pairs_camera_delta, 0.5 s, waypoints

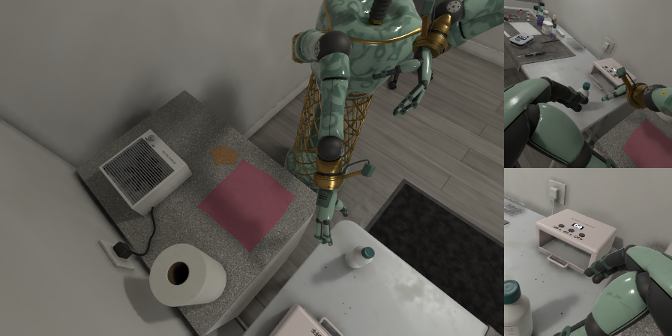R 207 145 603, 49 67 57, -61 72 -33, 72, tips 13 -4 104, 17 82 106, 4 81 105. L 315 -175 571, -81 44 39, -37 -90 25, 81, tips 13 10 103, 18 -89 104, 3 -89 105. Camera 727, -7 -46 -88

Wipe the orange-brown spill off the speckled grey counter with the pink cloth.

R: position x=-131 y=-82 z=+83 rotation rx=+0.2 ry=+14.2 rz=+31.6 grip=-1 thumb thumb_x=+0 thumb_y=+0 thumb_z=+0 index index_x=+0 index_y=+0 index_z=+0 middle middle_x=+0 middle_y=+0 middle_z=+0 | L: position x=-1 y=+0 z=+0 rotation rx=+0.0 ry=+0.0 rz=-0.1
